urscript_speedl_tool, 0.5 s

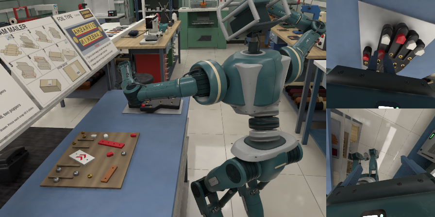R 510 324 1477, 0 100 0, 90 0 44, 110. L -159 595 1374, 30 95 -5, 13 1 99, 16. Base. Camera 646, -2 43 90, 100 5 0

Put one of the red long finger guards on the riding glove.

speedl(in_tool([0.000, 0.000, 0.000, 0.00, 0.00, 0.00]), a=5) # right
rq_move(0) # right
speedl(in_tool([0.009, -0.001, 0.028, 0.00, 0.00, 0.00]), a=5) # left
rq_move(237) # left
set_base([0.000, 0.000, 0.000])
